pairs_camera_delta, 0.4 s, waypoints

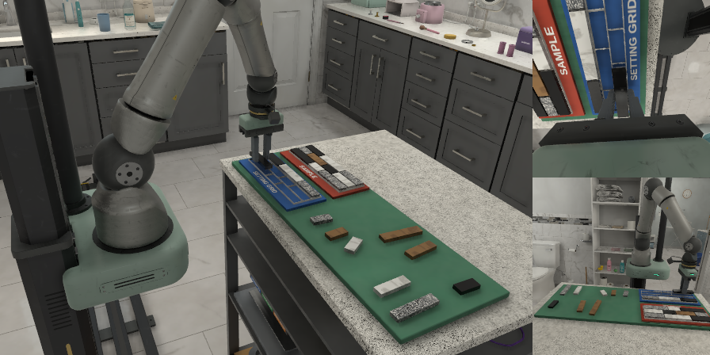R -15 -60 1313, -2 87 49, -89 21 -40, 22. Base. Camera 643, 2 -87 -49

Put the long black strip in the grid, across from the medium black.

position x=+0 y=+8 z=+5 rotation rx=+0.1 ry=+0.0 rz=+0.1 grip=-22 | base forward=+0 left=+0 turn_left=+0.0
